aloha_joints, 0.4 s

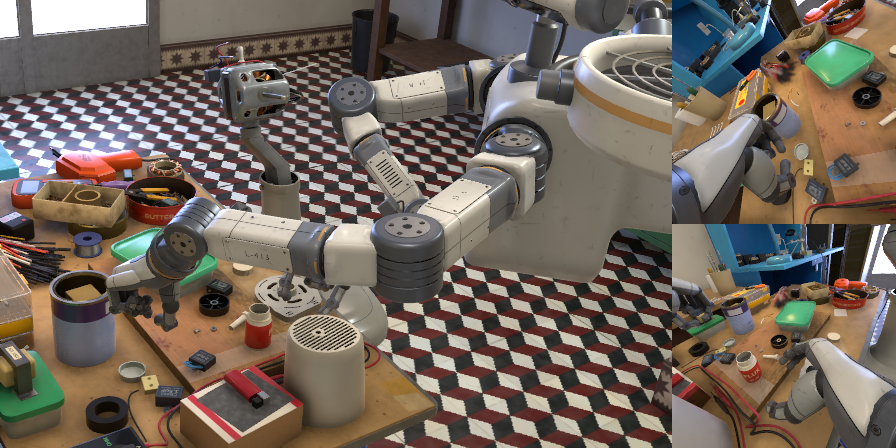R joints 79 -8 -121 117 -164 100 -1, 331 144 68, 34 62 -71, 90 -44 4, 59, tips 15 10 124, 24 83 125, 6 83 125, -10 40 66, -21 39 59. L joints 81 69 -87 82 100 -49 -20, 513 324 108, -2 -2 -100, -88 47 1, 4, tips 17 -32 106, 19 -57 107, 6 -43 74, -10 -40 66, -21 -39 59. Torso joints 361. Camera 151 1304 826, 11 -88 -47, -98 -17 9
[1.411, 1.197, -1.526, 1.427, 1.751, -0.857, -0.341, 0.04, 0.017, -0.032, 0.106, 0.019, -0.057, 0.107, 0.006, -0.043, 0.074, -0.010, -0.040, 0.066, -0.021, -0.039, 0.059, 1.374, -0.145, -2.119, 2.041, -2.865, 1.744, -0.020, 0.61, 0.015, 0.010, 0.124, 0.024, 0.083, 0.125, 0.006, 0.083, 0.125, -0.010, 0.040, 0.066, -0.021, 0.039, 0.059, 0.361]

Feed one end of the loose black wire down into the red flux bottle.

[1.298, 1.093, -1.486, 1.145, 1.892, -0.824, -0.608, 0.02, 0.018, -0.034, 0.106, 0.018, -0.059, 0.108, 0.006, -0.044, 0.074, -0.010, -0.040, 0.066, -0.021, -0.039, 0.060, 1.374, -0.146, -2.119, 2.041, -2.866, 1.745, -0.019, 0.61, 0.015, 0.010, 0.124, 0.024, 0.083, 0.125, 0.006, 0.083, 0.125, -0.010, 0.040, 0.066, -0.021, 0.040, 0.059, 0.361]
